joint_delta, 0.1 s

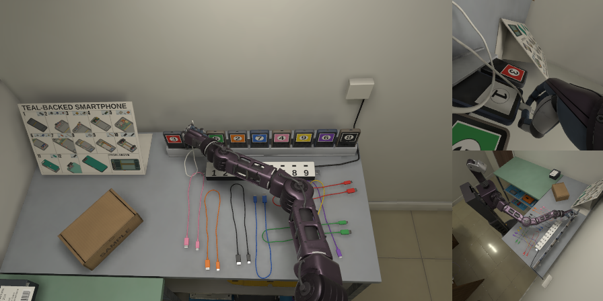R joints 40 66 -35 65 -1 -22 2, 585 -631 168, 36 -88 -30, 93 32 17, 3, tips 15 29 91, 15 49 92, 6 39 51, -9 37 46, -19 36 42. Torso joints 668. Base. Camera 160 25 1240, 23 -47 -85, -95 -31 -8

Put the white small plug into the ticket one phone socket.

R499500500497499504501497t504521487i506478481m500500501r500500501l501500500 B500500500
